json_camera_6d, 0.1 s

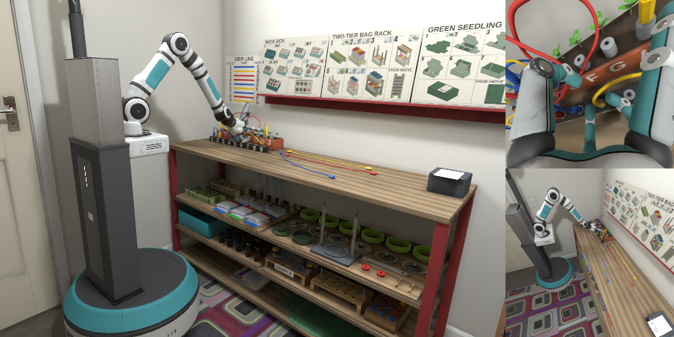R -46 -197 1894, 45 35 82, -33 92 -22, 48, tips 0 -32 133, 113 -36 129, 22 24 134, -18 26 133, -113 -37 129. Base. Camera 1173, 2 -96 -27
{"arm": {"position": [-0.046, -0.197, 1.894], "rotation": [0.828, 0.170, -0.535, -0.329, 0.919, -0.216], "gripper": 0.048, "thumb": [0.000, -0.032, 0.133], "index": [0.113, -0.036, 0.129], "middle": [0.022, 0.024, 0.134], "ring": [-0.018, 0.026, 0.133], "little": [-0.113, -0.037, 0.129]}, "base": [0.000, 0.000, 0.000]}

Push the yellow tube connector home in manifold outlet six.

{"arm": {"position": [-0.046, -0.206, 1.893], "rotation": [0.831, 0.171, -0.529, -0.325, 0.921, -0.213], "gripper": 0.044, "thumb": [0.000, -0.029, 0.133], "index": [0.113, -0.036, 0.129], "middle": [0.019, 0.024, 0.133], "ring": [-0.016, 0.022, 0.133], "little": [-0.113, -0.037, 0.129]}, "base": [0.000, 0.000, 0.000]}
